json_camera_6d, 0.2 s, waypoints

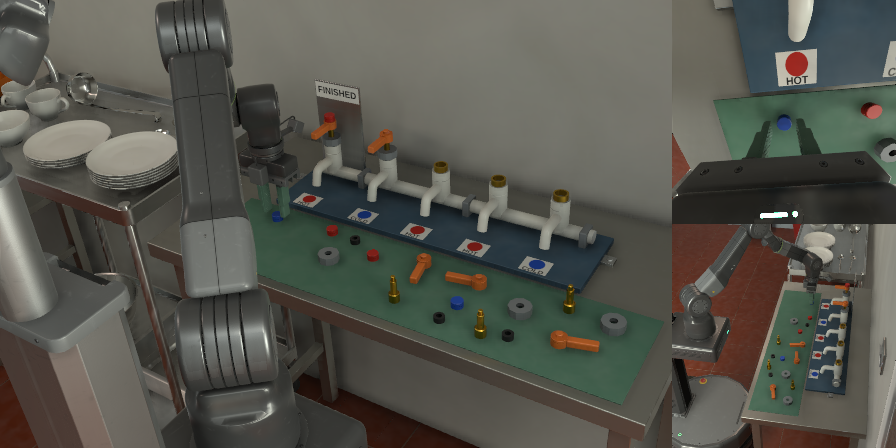R -120 -33 1646, 9 83 55, 82 25 -51, 34. Base. Camera 894, -9 -83 -55
{"arm": {"position": [-0.120, -0.033, 1.646], "rotation": [0.560, -0.498, 0.662, 0.823, 0.247, -0.511], "gripper": 0.034}, "base": [0.000, 0.000, 0.000]}

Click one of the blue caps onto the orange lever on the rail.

{"arm": {"position": [-0.120, -0.025, 1.651], "rotation": [0.560, -0.498, 0.662, 0.823, 0.248, -0.511], "gripper": 0.034}, "base": [0.000, 0.000, 0.000]}
